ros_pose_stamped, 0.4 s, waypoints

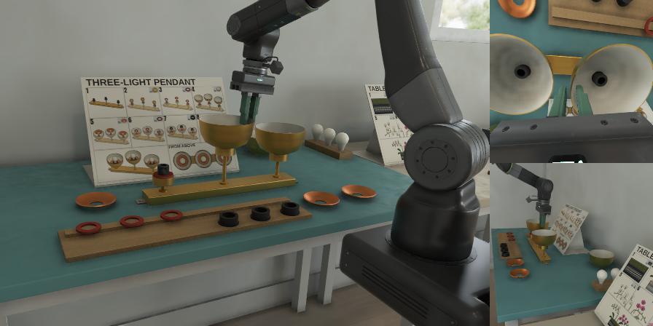R 557 136 187, -3 12 -99, -17 98 13, 16. Base. Camera -441 705 416, 83 -47 -29, -48 -88 6
pose: {position: {x: 0.5573, y: 0.1360, z: 0.1867}, orientation: {x: 0.086, y: -0.994, z: -0.062, w: 0.007}}
gripper: {position: 0.0157}
base: {forward: 0.0000, left: 0.0000, turn_left: 0.000}

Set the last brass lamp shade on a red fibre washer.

pose: {position: {x: 0.5646, y: 0.1267, z: 0.2219}, orientation: {x: 0.086, y: -0.995, z: -0.060, w: 0.003}}
gripper: {position: 0.0207}
base: {forward: 0.0000, left: 0.0000, turn_left: -0.001}
